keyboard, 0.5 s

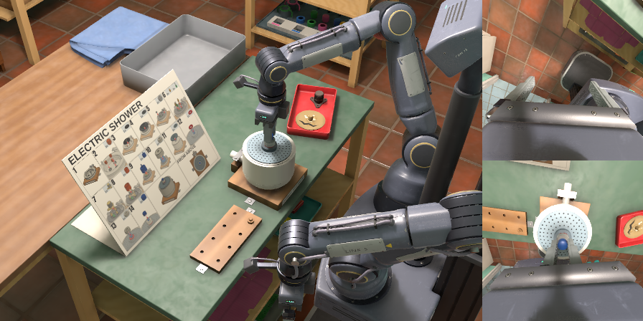R 73 1098 1195, 0 100 0, 36 0 93, 19. L 104 1165 720, 0 100 0, 14 0 99, 110. Base. Camera 1277, 0 71 71, 100 0 0

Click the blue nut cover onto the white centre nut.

R> z15
